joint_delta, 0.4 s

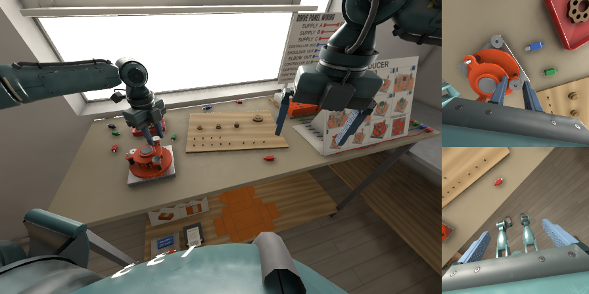R joints 116 30 -92 101 -66 96 -107, 408 -86 219, 0 0 -100, 0 -100 0, 110. L joints 112 64 -113 102 99 -85 -69, 450 340 81, 0 0 -100, 97 -25 0, 32. Torso joints 390. Base. Camera 109 21 424, 71 19 -68, 26 -97 0

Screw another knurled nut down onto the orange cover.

R498500499502498498501500 L495502502502496504971500 T502 B500500500
